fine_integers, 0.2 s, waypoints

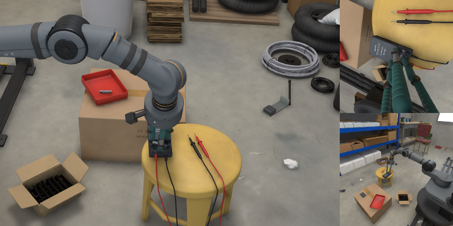R 714 69 311, -3 33 -94, 91 -38 -16, 34. Base. Camera 729 -987 1243, 1 78 -62, 100 3 5
71353,6925,31089,-23721,-15441,-2265,3364,0,0,0

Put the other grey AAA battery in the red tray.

71404,7044,30989,-23798,-15492,-2276,3362,-6,47,1
